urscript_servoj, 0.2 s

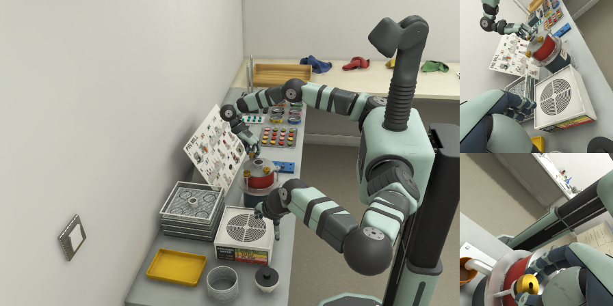R joints 103 17 3 44 -34 -97 -142, 522 -295 214, 1 1 -100, -96 30 0, 19, tips 13 23 104, 20 54 105, 5 54 105, -9 36 47. L joints 134 73 54 133 48 -12 -85, 387 200 294, 0 0 -100, -50 87 0, 81, tips 13 11 103, 18 -89 104, 3 -90 105, -11 -90 102. Torso joints 818. Base. Camera 290 1048 1118, 20 -81 -55, -98 -20 -5
servoj([1.8062, 0.2887, 0.0473, 0.7677, -0.5859, -1.6903, -2.4728]) # right
rq_move(195) # right
set_thumb([0.013, 0.023, 0.104]) # right
set_index([0.020, 0.054, 0.105]) # right
set_middle([0.005, 0.054, 0.105]) # right
set_ring([-0.009, 0.036, 0.047]) # right
servoj([2.3328, 1.2669, 0.9396, 2.3136, 0.8442, -0.2157, -1.4898]) # left
rq_move(0) # left
set_thumb([0.013, 0.011, 0.103]) # left
set_index([0.018, -0.089, 0.104]) # left
set_middle([0.003, -0.090, 0.105]) # left
set_ring([-0.011, -0.090, 0.102]) # left
set_torso([0.818])
set_base([0.000, 0.000, 0.0000])

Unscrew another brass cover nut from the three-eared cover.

servoj([1.7886, 0.1332, -0.1865, 0.7315, -0.9007, -1.7042, -2.6441]) # right
rq_move(242) # right
set_thumb([0.012, 0.043, 0.097]) # right
set_index([0.018, 0.043, 0.102]) # right
set_middle([0.004, 0.046, 0.101]) # right
servoj([2.3345, 1.2706, 0.9397, 2.3156, 0.8460, -0.2163, -1.4906]) # left
set_thumb([0.013, 0.010, 0.103]) # left
set_index([0.018, -0.090, 0.104]) # left
set_base([0.000, 0.000, 0.0002])
